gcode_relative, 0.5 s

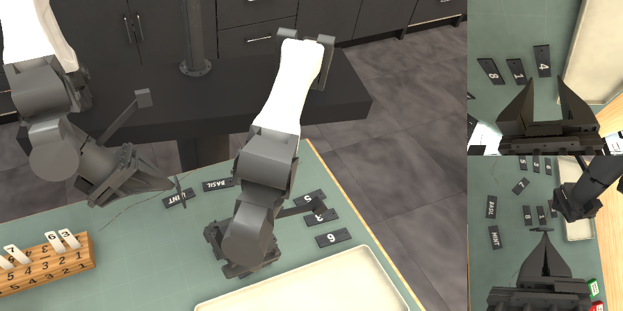R 437 -76 174, 23 64 -73, 95 1 31, 0. L 528 55 44, 9 -27 -96, 94 33 -1, 40. Camera 812 -21 666, -65 10 -76, 15 99 0

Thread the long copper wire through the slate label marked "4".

T2 G91 G1 X-3.8 Y0.6 Z-27.6 A1.2 B0.3 C-0.1 S39.8
